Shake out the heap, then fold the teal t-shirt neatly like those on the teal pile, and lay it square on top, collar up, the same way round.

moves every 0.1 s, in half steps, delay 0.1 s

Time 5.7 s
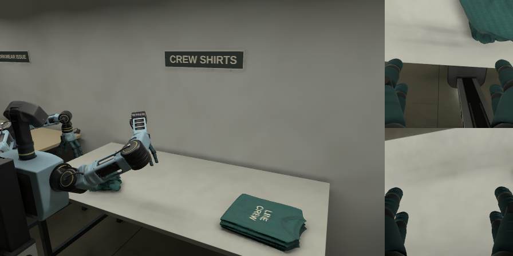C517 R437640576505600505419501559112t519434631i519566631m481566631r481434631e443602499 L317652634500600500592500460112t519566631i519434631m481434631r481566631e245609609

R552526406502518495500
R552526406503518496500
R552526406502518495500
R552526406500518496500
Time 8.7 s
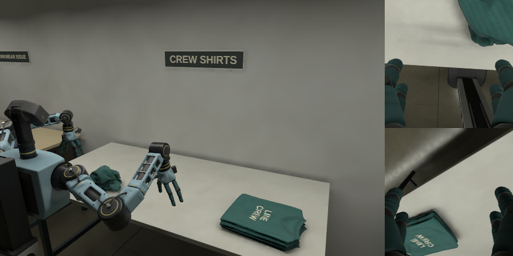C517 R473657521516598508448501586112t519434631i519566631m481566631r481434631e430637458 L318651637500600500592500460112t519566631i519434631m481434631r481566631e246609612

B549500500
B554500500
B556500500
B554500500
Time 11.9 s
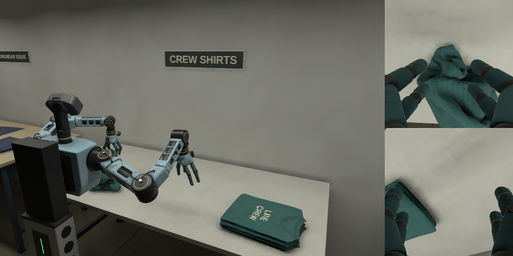C517 R492657563515598508448501586112t519434631i519566631m481566631r481434631e449637500 L365672679500600500592500460055t519535631i519465631m481465631r481535631e291614662

hold
Lr500501500
hold
hold
L495498498
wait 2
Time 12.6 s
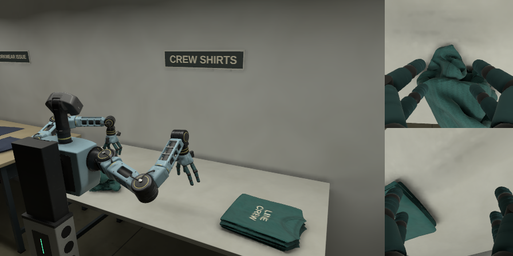C517 R492657563515599508448501586112t519434631i519566631m481566631r481434631e449637500 L365672679500600500592500460058t519537631i519463631m481463631r481537631e291614662

hold
L496506497
L497514495
L497528490
L496538487
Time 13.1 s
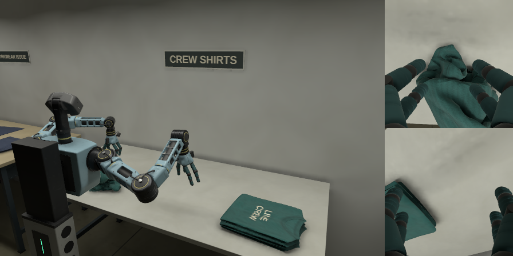C517 R492657563515599508448501586112t519434631i519566631m481566631r481434631e449637500 L365673679500600500592500460058t519537631i519463631m481463631r481537631e290615662

L495550485e496512502
L495556485
L496560487
L496562487
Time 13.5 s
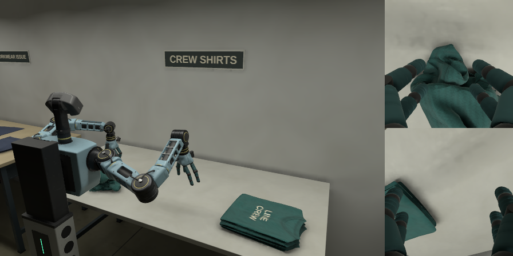C517 R492657563515599508448501586112t519434631i519566631m481566631r481434631e449637500 L365682676500600500592500460058t519537631i519463631m481463631r481537631e290617662

L496562491502502499500
L497562493
L495558494
L497552495
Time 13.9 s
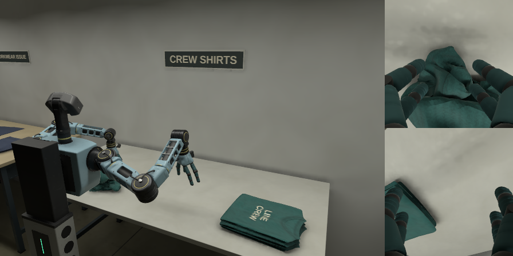C517 R492657563515599508448501586112t519434631i519566631m481566631r481434631e449637500 L365693675500600501591501459058t519537631i519463631m481463631r481537631e291621663

L496540497
L496530497
hold
L497506499
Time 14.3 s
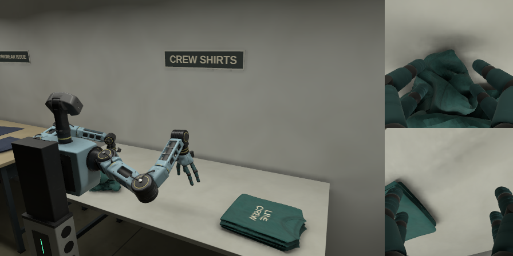C517 R492657563515599508448501586112t519434631i519566631m481566631r481434631e449637500 L364700674500600501591501459058t519537631i519463631m481463631r481537631e291625663

hold
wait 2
Lt500495500i500505500m500505500r500495500
hold
Lt500495500i500505500m500505500r500495500
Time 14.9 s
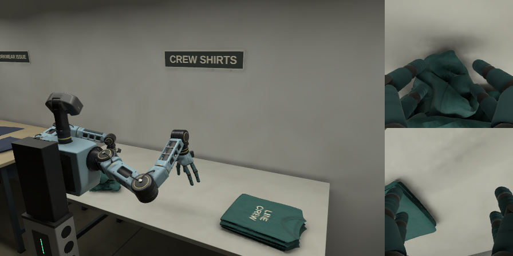C517 R492657563515599508448501586112t519434631i519566631m481566631r481434631e449637500 L364701674500600501591500459057t519536631i519464631m481464631r481537631e291625663

Lt500495500i500505500m500505500r500495500
Lt500495500i500505500m500505500r500495500
Li500505500m500505500r500495500
Lt500495500i500505500m500505500r500495500
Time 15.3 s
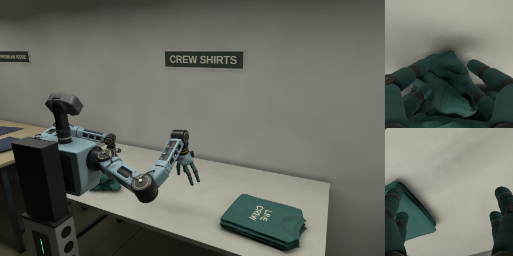C517 R492657563515599508448501586112t519434631i519566631m481566631r481434631e449637500 L364701674500600501591500459044t519530631i519470631m481470631r481531631e291625663

Lt500496500i500505500m500505500r500495500
Lt500496500i500505500m500505500r500495500
Lt500496500i500505500m500505500r500495500
Lt500496500i500505500m500505500r500495500
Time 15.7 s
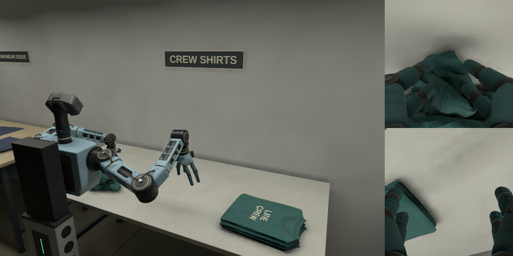C517 R492657563515599508448501586112t519434631i519566631m481566631r481434631e449637500 L364701674500600501591500459033t519525631i519475631m481475631r481525631e291625663

Lt500496500i500505500m500505500r500495500
Lt500496500i500505500m500505500r500495500
Lt500496500i500505500m500505500r500495500
Lt500496500i500505500m500505500r500495500
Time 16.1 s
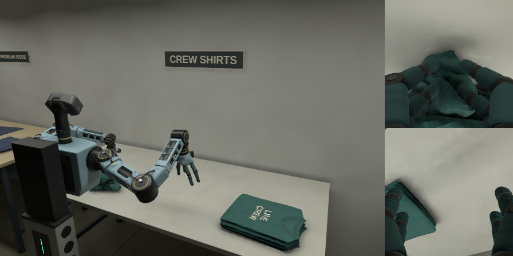C517 R492657563515599508448501586112t519434631i519566631m481566631r481434631e449637500 L364701674500600501591500459023t519520631i519481631m481481631r481520631e291625663

Lt500496500i500505500m500505500r500495500
Lt500496500i500505500m500505500r500495500
Lt500496500i500505500m500505500r500495500
Lt500496500i500505500m500505500r500495500
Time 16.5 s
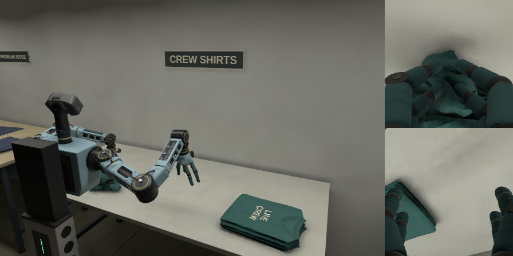C517 R492657563515599508448501586112t519434631i519566631m481566631r481434631e449637500 L364701674500600501591500459013t519515631i519486631m481486631r481514631e291625663

Lt500496500i500505500m500505500r500495500
Lt500496500i500505500m500505500r500495500
Lt500496500i500505500m500505500r500495500
Lt500496500i500505500m500505500r500495500
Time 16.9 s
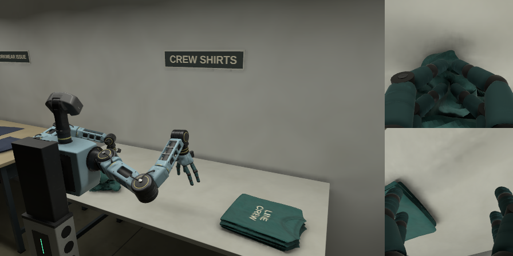C517 R492657563515599508448501586112t519434631i519566631m481566631r481434631e449637500 L364701674500600501591500459002t519510631i519492631m481491631r481509631e291625663

Lt500496500i500505500m500506499r500494499
Lt500495500i500505500m500507499r500493499
Lt500495500i500506500m500506499r500492499
Lt500494500m500504499r500497499
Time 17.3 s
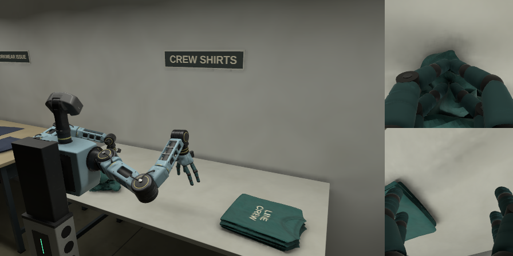C517 R492657563515599508448501586112t519434631i519566631m481566631r481434631e449637500 L364701674500600501591500459000t519507632i519494632m481492633r481508633e291625663

Lt500497498i500506497m500507497r500494497
Lt500489495i500517492m500519492r500483492
Lt500481489i500530481m500531482r500470482
Lt500472483i500540469m500542469r500459470
Lt500472481i500541466m500543465r500457466
Lm500543465
hold
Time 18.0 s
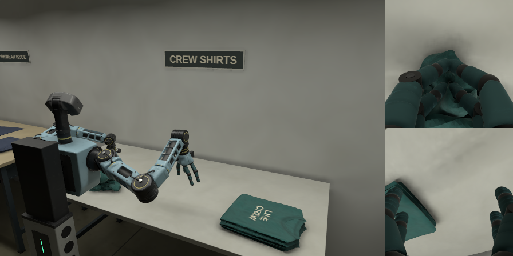C517 R492657563515599508448501586112t519434631i519566631m481566631r481434631e449637500 L364701674500600501591500459000t519504631i519496633m481492633r481507633e291625663

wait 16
L499490498
L500478500502500499500
L501462502503498496500
L501448502505498496500
L503436501507498497500
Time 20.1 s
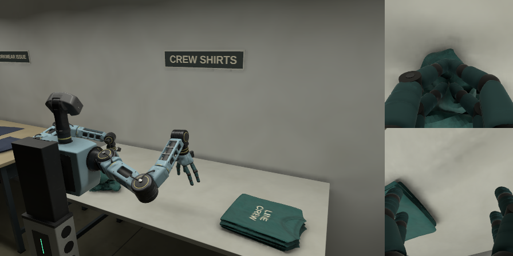C517 R492657563515599508448501586112t519434631i519566631m481566631r481434631e449637500 L365698674501600501591500459000t519504631i519496633m481492633r481507633e291624663

L504428500509500496500
L506422499511502495500
L505420497511504495500
L506422495512506492500e492460493
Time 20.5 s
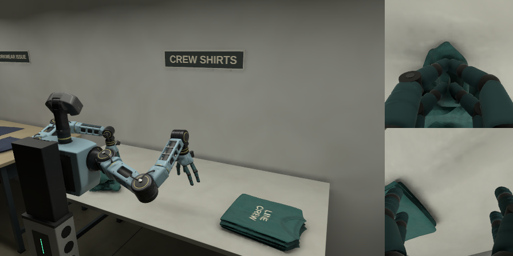C517 R492657563515599508448501586112t519434631i519566631m481566631r481434631e449637500 L366688675503600506592500460000t519504631i519496633m481492633r481507633e289619662

L508422494514508491500
L510422493515510490500
L509422491515510490500
L511422490517510490500
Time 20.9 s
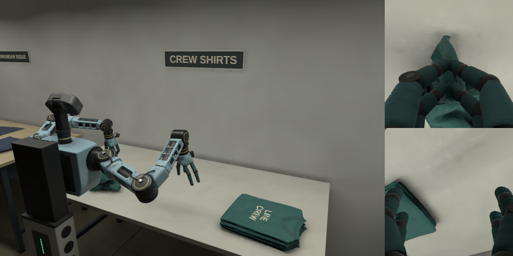C517 R492657563515599508448501586112t519434631i519566631m481566631r481434631e449637500 L368672674509599515590499455000t519504631i519496633m481492633r481507633e287612661

L513424489517512490500
L516424488515512490500
L516424488515512490500
L518422487515510490500
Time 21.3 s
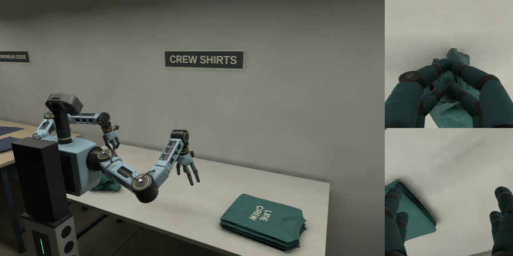C517 R492657563515599508448501586112t519434631i519566631m481566631r481434631e449637500 L371659673516596524586498449000t519504631i519496633m481492633r481507633e285607659

L520424486517510490500
L521424483517512490500
L521426483515512490500
L519432484515510490500e506468486
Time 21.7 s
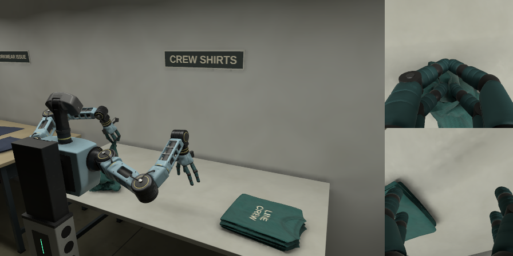C517 R492657563515599508448501586112t519434631i519566631m481566631r481434631e449637500 L375645671523592532583499444000t519504631i519496633m481492633r481507633e286602657

L517438485514508491500
L514452487510508493500
L510464489506506495500
L505480493
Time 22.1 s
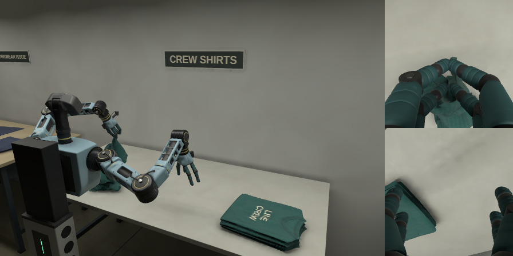C517 R492657563515599508448501586112t519434631i519566631m481566631r481434631e449638500 L378634668530588538579500439000t519504631i519496633m481492633r481507633e286597655

L501490497
L497496499502500499500
hold
hold
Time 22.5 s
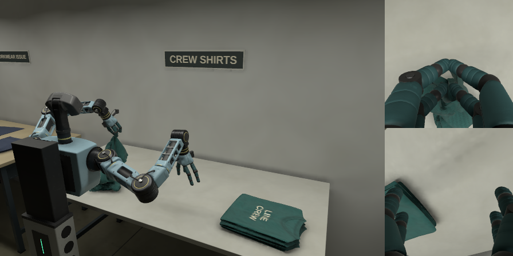C517 R492657563515599508448501586112t519434631i519566631m481566631r481434631e449637500 L380632668531587539578500438000t519504631i519496633m481492633r481507633e287596655

L497500499
hold
hold
hold
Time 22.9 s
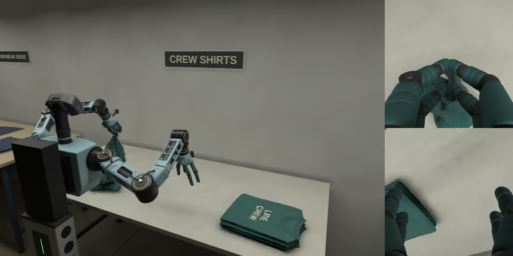C517 R492657563515598508448501586112t519434631i519566631m481566631r481434631e449638500 L379632668531587539578500438000t519504631i519496633m481493633r481507633e287596655

hold
hold
hold
hold
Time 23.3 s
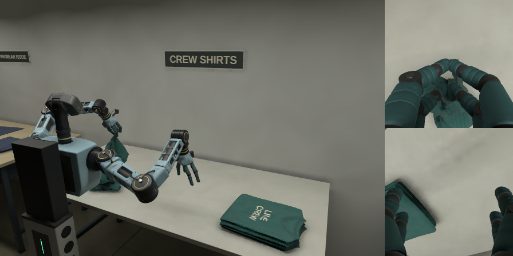C517 R492657563515599508448501586112t519434631i519566631m481566631r481434631e449638500 L380632668531587539578500438000t519504631i519496633m481493633r481507633e287596655

hold
hold
hold
hold
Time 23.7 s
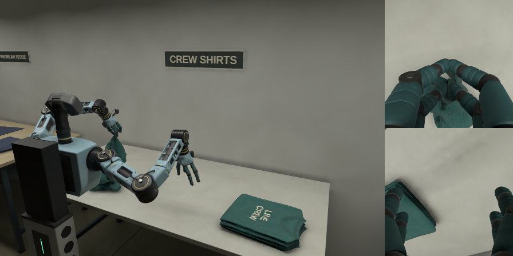C517 R492657563515599508448501586112t519434631i519566631m481566631r481434631e449638500 L380632668531587539578500438000t519504631i519496633m481493633r481507633e287596655

hold
hold
hold
hold
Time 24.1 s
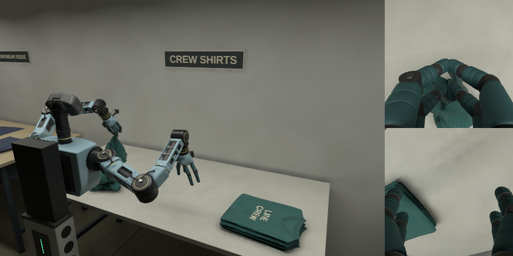C517 R492657563515599508448501586112t519434631i519566631m481566631r481434631e449638500 L380632668531587539578500438000t519504631i519496633m481493633r481507633e287596655

hold
hold
hold
hold
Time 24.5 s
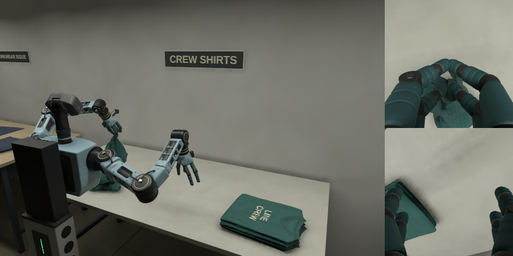C517 R492657563515599508448501586112t519434631i519566631m481566631r481434631e449638500 L380632668531587539578500438000t519504631i519496633m481493633r481507633e287596655

hold
hold
hold
hold
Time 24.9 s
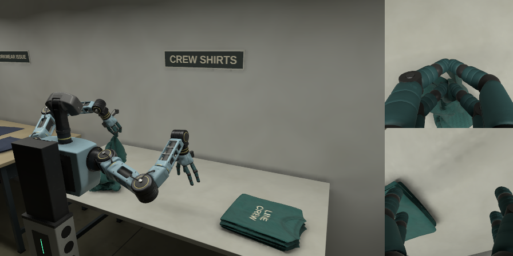C517 R492657563515599508448501586112t519434631i519566631m481566631r481434631e449638500 L380632668531587539578500438000t519504631i519496633m481493633r481507633e287596655

hold
hold
hold
hold
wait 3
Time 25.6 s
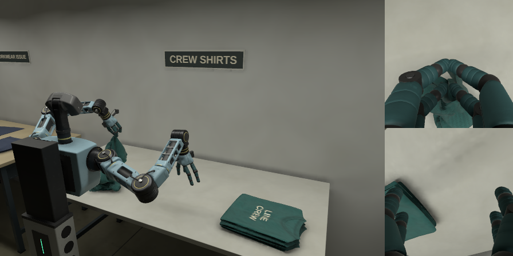C517 R492657563515599508448501586112t519434631i519566631m481566631r481434631e449638500 L380632668531587539578500438000t519504631i519496633m481493633r481507633e287596655

hold
R497496499 L497496499
R497490499e500490500 L497490499e500490500
R497480499e500480500 L496480497e500480500
R497468499e500468500 L496470497e500470500
R497460499e501460502 L496460497e500462500
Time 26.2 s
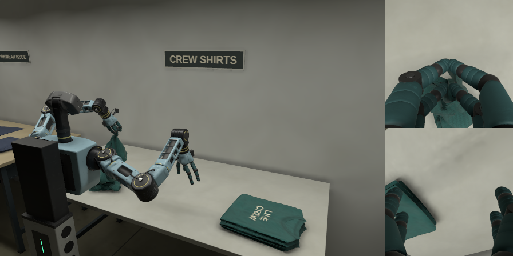C517 R492655563515599508448501586112t519434631i519566631m481566631r481434631e449636500 L380630668531587539578500438000t519504631i519496633m481492633r481507633e287595655

R497450499e504454503 L497450499e502454499
R497440499e504450505 L497440499e502450499
R497440499e504448503 L497440499e502448499
R497444499e501448502 L497444499e502450499
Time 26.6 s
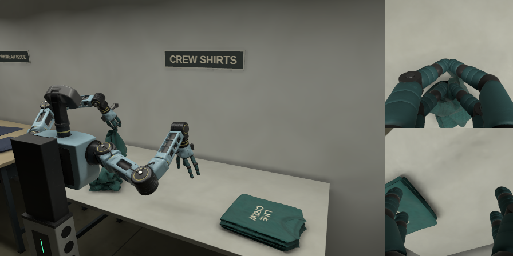C517 R492646563515599508448501586112t519434631i519566631m481566631r481434631e449629500 L380621668531587539578500438000t519504631i519496633m481493633r481507633e287587655

R497450499e501450502 L496450500e500452500
R497450499e501452502 L496450500e500452500
R497450499e500452500 L497452499e501452502
R497448499e500448500 L497450499e501450502
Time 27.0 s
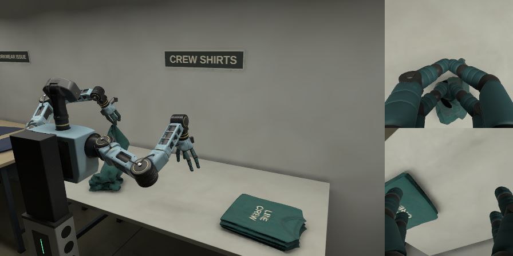C517 R492637563515599508448501586112t519434631i519566631m481566631r481434631e449620501 L379612668531587539578500438000t519504631i519496633m481493633r481507633e287578655

R496446497e500446500 L496448497e501448502
R496444497e500444500 L496444497e500446500
R496446497e500446500 L496446497e500446500
R497446499e501446502 L497446499e502446499
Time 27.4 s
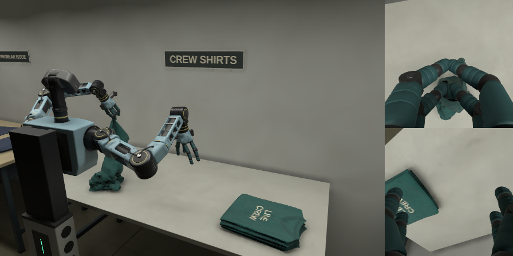C517 R492628563515599508448501586112t519434631i519566631m481566631r481434631e449611501 L380603668531587539578500438000t519504631i519496633m481493633r481507633e287569655

R497448499e501448502 L497448499e500448500
R497446499e501446502 L496446500e502448499
R496448500e501448502 L496446500e500450500
R496448500e501448502 L495448498e500450500
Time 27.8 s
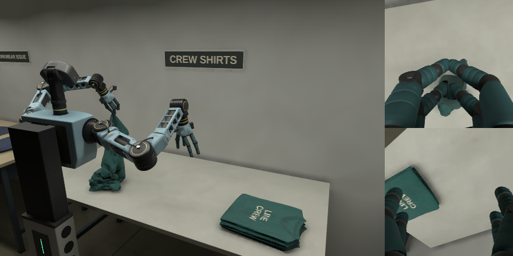C517 R492619563515599508448501586112t519434631i519566631m481566631r481434631e449602501 L380594668531587539578500438000t519504631i519496633m481493633r481507633e287560655

R496448500e501450502 L496448497e503450501
R497446499e501448502 L496446497e503448501
R497444499e500446500 L497446499e503446501
R496442497e500444500 L497444499e502444499
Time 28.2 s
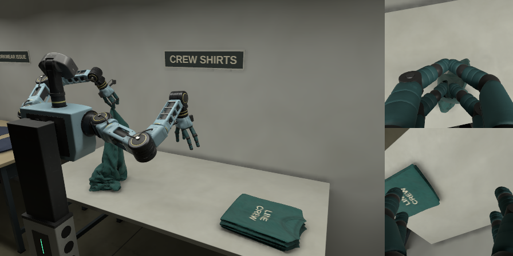C517 R492610563515599508448501586112t519434631i519566631m481566631r481434631e449593501 L379585668531587539578500438000t519504631i519496633m481493633r481507633e287551655

R496444497e500446500 L497446499e502446499
R496446497e501448502 L496446497e502448499
R497448499e501448502 L495446498m500543466e500450500
R497450499e501448502 L495448498e501450502
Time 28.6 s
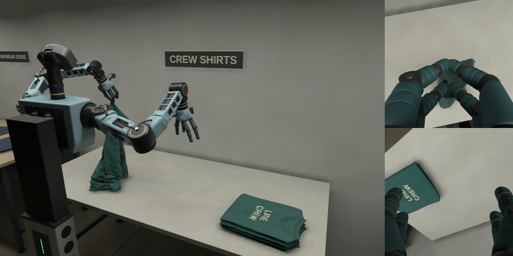C517 R492601563515599508448501586112t519434631i519566631m481566631r481434631e449584501 L380576668531587539578500438000t519504631i519496633m481493633r481507633e287542655

R497446499e500446500 L496446500e501448502
R497446499e500444500 L497448499e503446501
R497450499e499446498 L497452499e501448502
R495460498e496452497 L496460497e501454502
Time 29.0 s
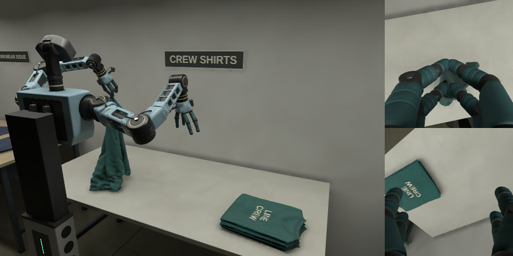C517 R492592563515598508448501586112t519434631i519566631m481566631r481434631e449574501 L380567668531587539578500438000t519504631i519496633m481493633r481507633e287533655

R495470498e497464499 L496470497e501466502
L496482497e500480500
R497490499
hold
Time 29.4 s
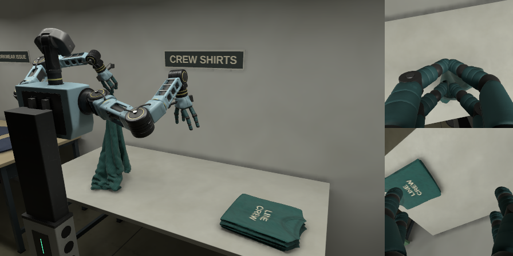C517 R492587563515598508448501586112t519434631i519566631m481566631r481434631e449568500 L380562668531587539578500438000t519504631i519496633m481493633r481507633e287526655

R497496499
hold
L495496498
hold
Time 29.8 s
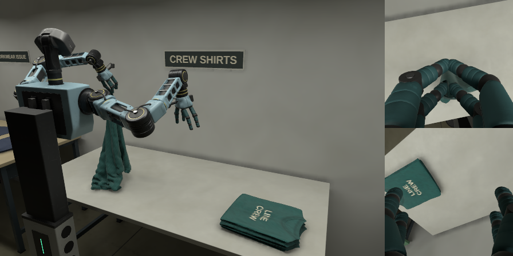C517 R492587563515599508448501586112t519434631i519566631m481566631r481434631e449568500 L380562668531587539578500438000t519504631i519496633m481493633r481507633e287526655

hold
hold
hold
hold
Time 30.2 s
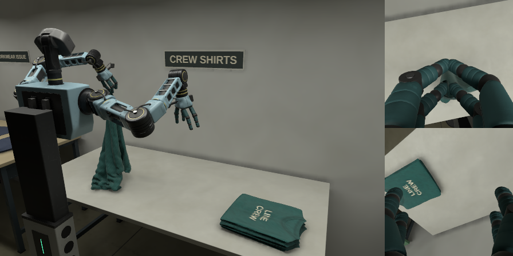C517 R492587563515598508448501586112t519434631i519566631m481566631r481434631e449568500 L379562668531587539578500438000t519504631i519496633m481493633r481507633e287526655

hold
hold
hold
hold
hold
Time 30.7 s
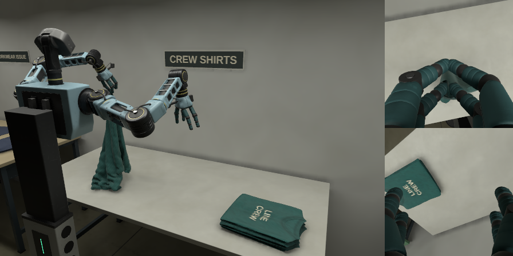C517 R492587563515599508448501586112t519434631i519566631m481566631r481434631e449568500 L380562668531587539578500438000t519504631i519496633m481493633r481507633e287526655

hold
hold
hold
hold
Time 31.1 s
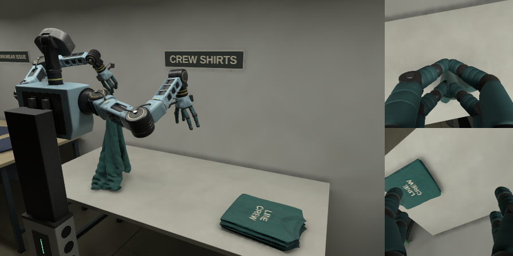C517 R492587563515599508448501586112t519434631i519566631m481566631r481434631e449568500 L380562668531587539578500438000t519504631i519496633m481493633r481507633e287526655

hold
R496500500502496499500 L498492496501502497500
R496502500504490498500e495492494 L500484496
R496504500506484499500 L502472495504504494500
R496506500508476498500e481488478 L503462492505506493500
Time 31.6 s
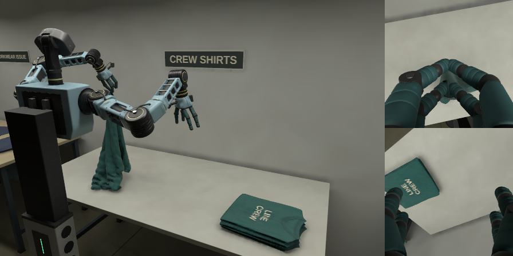C517 R492588564515598509445501584112t519434631i519566631m481566631r481434631e448567500 L380561668533586539578499437000t519504631i519496633m481493633r481507633e287526655

R494510501511470499500 L506452488508508489500
R492512502513466498500e475494476 L507446488510508489500
R492512502514464498500 L507444488510508489500
R495512503514464498500 L507444488510510489500
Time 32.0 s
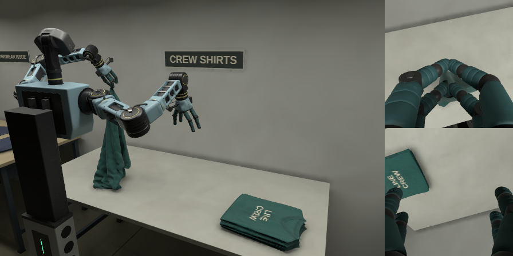C517 R491590564513597518431496573112t519434631i519566631m481566631r481434631e445566496 L382553666539582542575498434000t519504631i519496633m481493633r481507633e286524654

R495512503514464498500 L509444487509510487500
R495514503514464498500 L510444489509510487500
R493514503514464498500 L510442489509508487500
R493514503514464498500 L507442488510508489500
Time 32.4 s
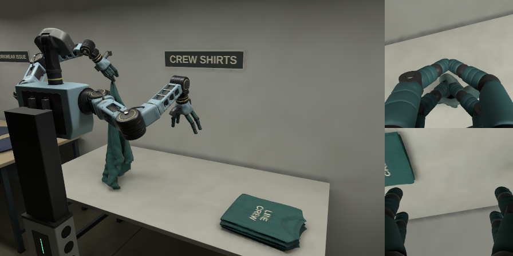C517 R491592565509595529417491555112t519434631i519566631m481566631r481434631e442568494 L384543664547576544571497429000t519504631i519496633m481493633r481507633e285522652

R493512503514464498500e488518494 L507442488510510489500
R494512501514464498500e493520499 L507442488510510489500
R495512503514464498500 L507444488509510487500
R495514503514464498500 L509444487509508487500
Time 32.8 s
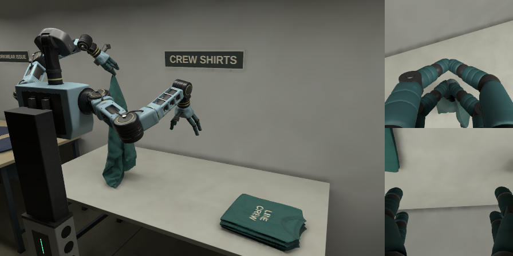C517 R490595566503592538407489535112t519434631i519566631m481566631r481434631e440570493 L387533662555570545566496425000t519504631i519496633m481493633r481507633e285520651

R495514503513464498500 L510444489509510487500
R493514503513462498500 L510442489509510487500
R495514503514462498500 L507442488509510487500
R495512504514464498500e503516507 L507442488509508487500
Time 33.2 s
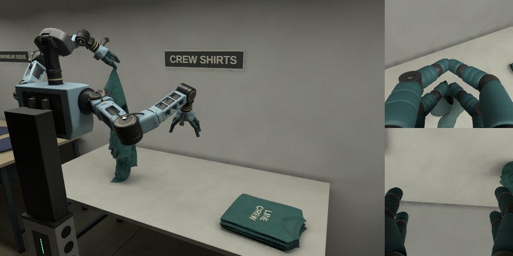C517 R489597567494589545401487512112t519434631i519566631m481566631r481434631e439572493 L389523661562563546562496422000t519504631i519496633m481493633r481507633e285518650

R495512503514464498500 L507442488510508489500
R493512503514464498500 L507444488510510489500
R495514503514464498500 L507444488512510488500
R495514504513464498500 L508442489511510486500e502488490
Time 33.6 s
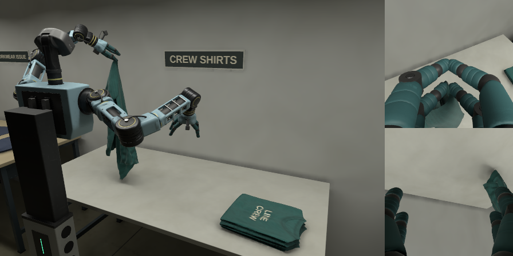C517 R489600568484585551401489489112t519434631i519566631m481566631r481434631e440574494 L391513659569556546557496418000t519504631i519496633m481493633r481507633e286516649

R495514504513464498500 L508442489509508487500
R494514505514464498500 L507444488509508487500
R494514505514464498500 L507444488509510487500
R495512503513464496500 L507444488511510486500
